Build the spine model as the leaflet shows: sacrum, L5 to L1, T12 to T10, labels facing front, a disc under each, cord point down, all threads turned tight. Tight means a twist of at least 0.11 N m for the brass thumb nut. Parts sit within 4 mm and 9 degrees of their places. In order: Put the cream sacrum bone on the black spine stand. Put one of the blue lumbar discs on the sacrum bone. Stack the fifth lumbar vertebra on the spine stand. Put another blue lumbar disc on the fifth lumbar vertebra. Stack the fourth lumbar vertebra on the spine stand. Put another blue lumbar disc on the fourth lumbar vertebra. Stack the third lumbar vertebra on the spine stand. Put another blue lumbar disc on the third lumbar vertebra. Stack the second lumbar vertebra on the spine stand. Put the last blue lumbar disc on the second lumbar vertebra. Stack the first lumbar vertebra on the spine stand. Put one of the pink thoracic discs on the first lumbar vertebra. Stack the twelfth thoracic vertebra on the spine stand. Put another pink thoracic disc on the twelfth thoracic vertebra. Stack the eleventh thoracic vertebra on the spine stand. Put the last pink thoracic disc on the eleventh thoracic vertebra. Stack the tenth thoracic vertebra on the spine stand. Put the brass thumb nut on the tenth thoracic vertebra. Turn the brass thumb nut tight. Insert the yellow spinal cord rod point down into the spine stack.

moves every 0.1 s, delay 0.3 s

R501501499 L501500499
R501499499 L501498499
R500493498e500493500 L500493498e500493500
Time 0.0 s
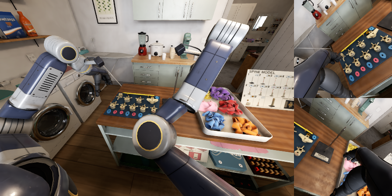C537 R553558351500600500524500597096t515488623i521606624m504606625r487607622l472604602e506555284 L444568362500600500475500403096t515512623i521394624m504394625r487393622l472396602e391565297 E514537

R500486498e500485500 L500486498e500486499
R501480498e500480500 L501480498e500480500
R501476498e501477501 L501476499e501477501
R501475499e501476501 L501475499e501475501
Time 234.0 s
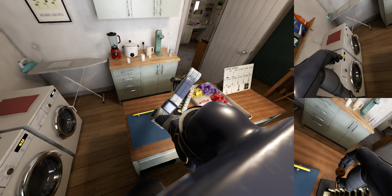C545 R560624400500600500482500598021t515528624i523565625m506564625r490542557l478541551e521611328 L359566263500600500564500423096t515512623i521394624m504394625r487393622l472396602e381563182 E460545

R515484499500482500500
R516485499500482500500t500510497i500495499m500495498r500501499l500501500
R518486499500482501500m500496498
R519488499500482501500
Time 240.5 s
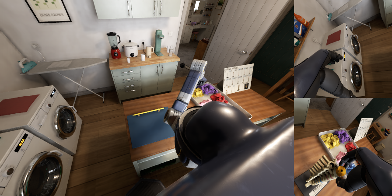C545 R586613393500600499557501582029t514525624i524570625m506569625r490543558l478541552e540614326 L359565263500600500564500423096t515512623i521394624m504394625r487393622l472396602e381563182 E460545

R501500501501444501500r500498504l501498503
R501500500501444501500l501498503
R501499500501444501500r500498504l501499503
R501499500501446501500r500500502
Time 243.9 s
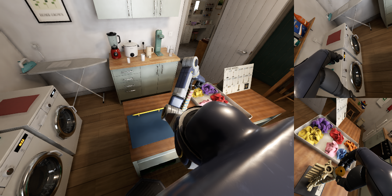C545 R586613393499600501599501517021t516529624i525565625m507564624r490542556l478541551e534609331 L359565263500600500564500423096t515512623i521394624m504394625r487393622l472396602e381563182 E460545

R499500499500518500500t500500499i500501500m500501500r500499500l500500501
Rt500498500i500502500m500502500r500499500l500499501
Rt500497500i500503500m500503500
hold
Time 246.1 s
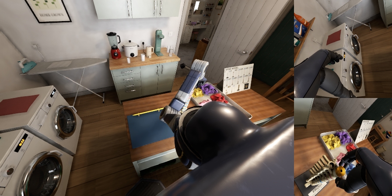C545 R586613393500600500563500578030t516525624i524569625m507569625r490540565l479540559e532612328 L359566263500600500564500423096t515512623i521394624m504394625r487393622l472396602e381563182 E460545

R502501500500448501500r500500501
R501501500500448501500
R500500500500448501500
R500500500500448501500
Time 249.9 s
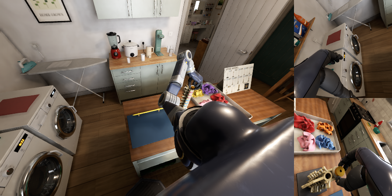C545 R586612393500600500591500460024t516527624i524568626m507565625r491542556l478542551e530595340 L360565263500600500564500423096t515512623i521394624m504394625r487393622l472396602e381563182 E460545

Rr499498506l501498505
Ri500499500r500499504l501499504
Rm500501500l501498504
Rr500500502l500499504
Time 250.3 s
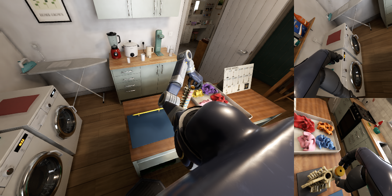C545 R585612393500600500592500460030t515524624i524570625m507569625r490541558l478541552e530595340 L359565263500600500564500423096t515512623i521394624m504394625r487393622l472396602e381563182 E460545

Rr500500502l500500504
R501501499500487500500
R501501498500466500500r500500502
R501501498501452500500r500500502
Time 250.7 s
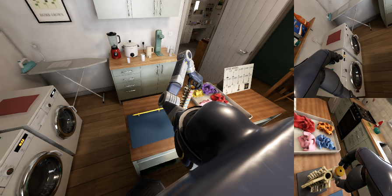C545 R586612393500600500592500460030t515524624i524570626m507569625r490540563l479539557e530595340 L359565263500600500564500423096t515512623i521394624m504394625r487393622l472396602e381563182 E460545

R502500498501448500500r500500502
R502500499500448500500
R503501499500448500500
R503501499500448500500
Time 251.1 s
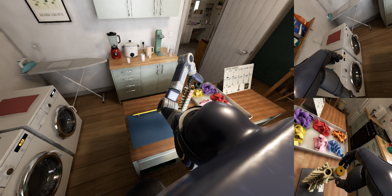C545 R586613393500600501599500512030t515524624i524570626m507570625r490540565l479539560e528607332 L360565263500600500564500423096t515512623i521394624m504394625r487393622l472396602e381563182 E460545

R503501499500448500500
R502501500500448500500
R502501500501448501500
R501501501501448501500
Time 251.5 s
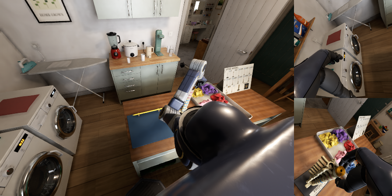C545 R586613393500600500569501572030t515524624i524570626m507570625r490540566l479539560e532612328 L359565263500600500564500423096t515512623i521394624m504394625r487393622l472396602e381563182 E460545

R501501501500448501500
R501501500500448501500
R501501500500448501500
R500500500500448500500
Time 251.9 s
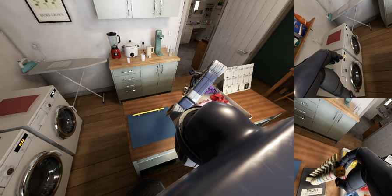C545 R587613393500600500499500600030t515524624i524570626m507570625r490540566l479539560e543608330 L359565263500600500564500423096t515512623i521394624m504394625r487393622l472396602e381563182 E460545

R500500500500449500500
R500500498500462501500
R501500498500482501500
hold
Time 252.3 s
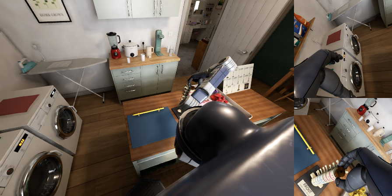C545 R586613394501600500422501563030t515524624i524570626m507570625r490540566l479539560e562592335 L359565263500600500564500423096t515512623i521394624m504394625r487393622l472396602e381563182 E460545

hold
Rt500505500i500493500m500495500
hold
Ri500493499m500495500
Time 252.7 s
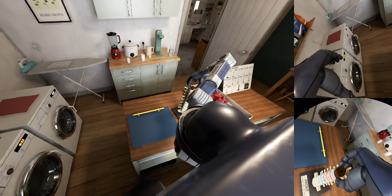C545 R586613394500600499409500540030t515524624i524570626m507570625r490540566l479539560e565587335 L359565263500600500564500423096t515512623i521394624m504394625r487393622l472396602e381563182 E460545

Rt499500500i499497499
Rt500505499i499496499
Rt500509498i499494499m499498499r500500497l500500498
Rt501513497i499493498m499496498l501500497
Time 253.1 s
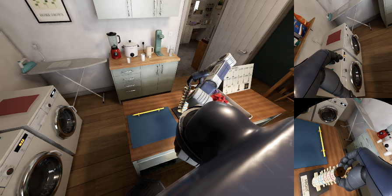C545 R586613394500600499409500541023t515527625i524565626m507564625r490540566l479539560e565587335 L359565263500600500564500423096t515512623i521394624m504394625r487393622l472396602e381563182 E460545

Rt501512497
R500501499500511500500t501509498i499493498m500497499r500500497l501501497
R501501499500531500500t501508498
R501501498500546500500r500500497l500500498
R501501497500553500500t502510497r500500497l500500498
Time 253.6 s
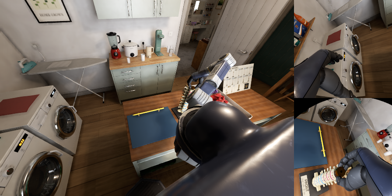C545 R587613394500600499410500543020t515529624i524564626m506564625r490540563l479539557e565588335 L359565263500600500564500423096t515512623i521394624m504394625r487393622l472396602e381563182 E460545

R501501497500555500500t502511497i498492498m500496499l500500498e462531492
R500501497500555500500t502512497r500501497l500501498
R500501497499555500500l500501498
R500501497499555500500
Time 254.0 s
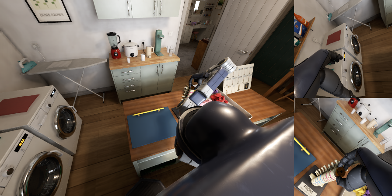C545 R587613393499600500468500595020t514529624i524564626m506564625r491540559l479540554e550605332 L359565263500600500564500423096t515512623i521394624m504394625r487393622l472396602e381563182 E460545

R500501497499556499500t503511497i499490497m500495498r499501499l500501499
R499501497499556499500
R499501498499555500500
R499501498499555500500r500502499l500500499
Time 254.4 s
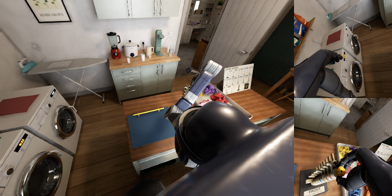C545 R587613393499600500548500587020t515530624i524565626m506564625r490541557l478541552e536612328 L359565263500600500564500423096t515512623i521394624m504394625r487393622l472396602e381563182 E460545

R498501498499556500500
R498501499499556500500
R498501499499556500500
R498501499498555500500
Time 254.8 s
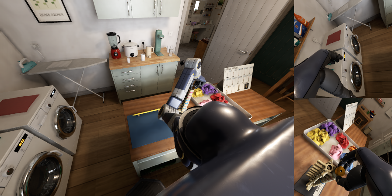C545 R586613393499600501594500533020t516529624i525565626m506563625r490543556l478542551e530610330 L359565263500600500564500423096t515512623i521394624m504394625r487393622l472396602e381563182 E460545

R499500499499547500500t500507499i498494499m500498500
R499500499499526500500t500501500i500499500m500499500
Rt500499500i500501500m500502500
Rt500498500i500502500m500503500
